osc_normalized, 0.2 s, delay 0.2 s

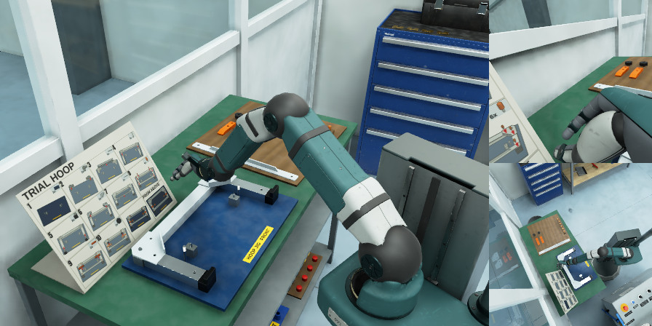R 56 -741 920, 51 -59 -63, -76 -65 0, 3, tips 15 34 125, 16 60 125, 7 43 74. Base. Camera 687 279 1746, -56 -62 -55, -74 67 1

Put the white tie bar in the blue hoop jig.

[-0.007, 0.004, -0.002, 0.000, 0.000, 0.000, 0.94, 0.000, 0.000, 0.000, 0.000, 0.000, 0.000, 0.000, 0.000, 0.000, 0.030, -0.001, -0.107]
